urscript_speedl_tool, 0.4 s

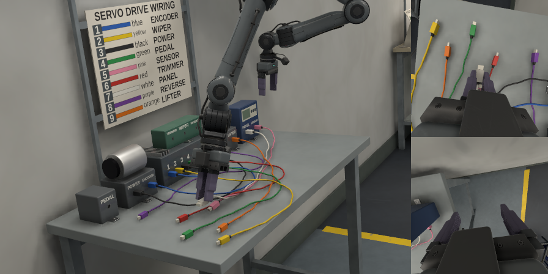R 213 454 2281, -8 100 4, 54 1 84, 94. L -64 535 1356, -26 90 -33, -79 0 62, 17. Base. Camera 1411, -3 27 96, 99 11 0

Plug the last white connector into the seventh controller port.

speedl(in_tool([0.000, 0.000, 0.000, 0.00, 0.00, 0.00]), a=5) # right
rq_move(0) # right
speedl(in_tool([-0.109, 0.075, -0.145, -0.28, 0.00, 0.58]), a=5) # left
rq_move(255) # left
set_base([0.000, 0.000, 0.000])
